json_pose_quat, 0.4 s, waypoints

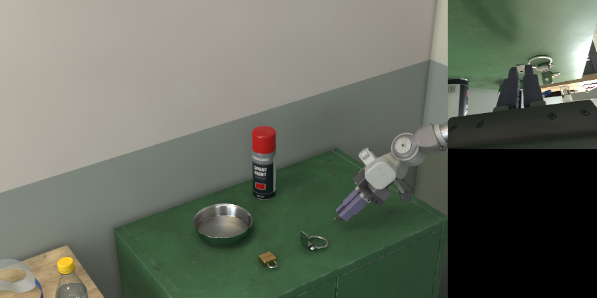R 527 132 57, 11 69 -72, -99 14 -2, 10. Camera -731 878 1053, 83 -28 -49, -34 -94 -3
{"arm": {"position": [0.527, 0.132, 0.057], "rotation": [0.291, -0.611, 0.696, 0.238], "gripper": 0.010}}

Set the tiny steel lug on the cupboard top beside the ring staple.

{"arm": {"position": [0.520, 0.118, 0.045], "rotation": [0.289, -0.612, 0.697, 0.238], "gripper": 0.000}}
